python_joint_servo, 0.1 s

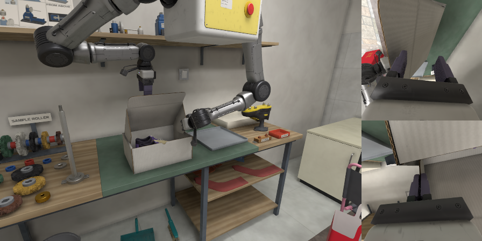R joints -7 19 -74 97 -63 -82 102, 227 -62 175, 85 -18 -49, 23 97 3, 3. L joints 56 40 -93 136 43 -91 -4, 313 117 375, 18 -4 -98, 97 -17 19, 62. Torso joints 649. Base. Camera -480 517 499, 75 -58 -30, -61 -79 -1
right.servo_j([-0.126, 0.335, -1.294, 1.694, -1.107, -1.423, 1.788])
right.gripper.move(0.003)
left.servo_j([0.972, 0.695, -1.623, 2.380, 0.752, -1.589, -0.061])
left.gripper.move(0.062)
torso.move(0.649)
base.move(0.000, 0.000, 0.000)

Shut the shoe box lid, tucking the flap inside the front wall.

right.servo_j([-0.125, 0.334, -1.292, 1.694, -1.100, -1.422, 1.785])
right.gripper.move(0.000)
left.servo_j([0.922, 0.681, -1.667, 2.375, 0.678, -1.585, -0.049])
